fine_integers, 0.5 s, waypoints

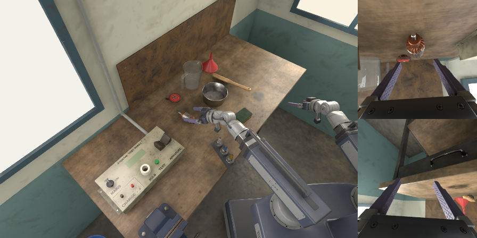R 632 -110 40, 71 7 -70, -10 99 0, 80. L 563 521 75, 54 64 -55, -76 65 0, 80. Camera -121 620 1010, 57 -3 -82, -6 -100 0
63182,-11008,3989,-1232,23381,514,8000,56303,52084,7541,-9179,19902,5006,8000

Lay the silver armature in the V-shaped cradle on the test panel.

63185,-11014,3978,-1233,23392,516,8000,57586,53564,3544,-10204,21789,4116,6800
